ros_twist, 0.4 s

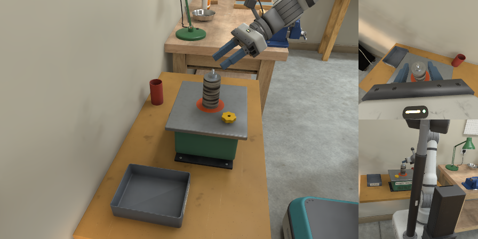R 679 -11 302, 75 35 -55, 42 -91 0, 50. Camera 680 694 632, 14 -77 -62, -99 -17 -1

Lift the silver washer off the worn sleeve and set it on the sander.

twist: {linear: {x: 0.015, y: 0.008, z: -0.026}, angular: {x: 0.00, y: 0.00, z: 0.00}}
gripper: {position: 0.040}
